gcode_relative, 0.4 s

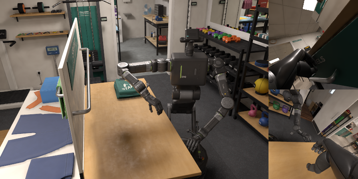R 393 -269 983, 3 8 -100, 37 93 9, 50, tips 15 14 124, 21 79 126, 4 79 125, -13 79 122, -28 82 109. L 517 -40 733, 69 -46 -56, -47 31 -83, 3, tips 15 -38 125, 21 -56 126, 4 -56 125, -13 -56 122, -28 -58 109. Base. Camera 1753 -269 1837, -89 -10 -44, -10 99 -3

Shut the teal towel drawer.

T1 G91 G1 X0.0 Y0.0 Z0.0 A0.0 B0.0 C0.0 S50.2
T2 G91 G1 X2.1 Y-5.4 Z-0.2 A0.0 B0.0 C0.0 S5.0
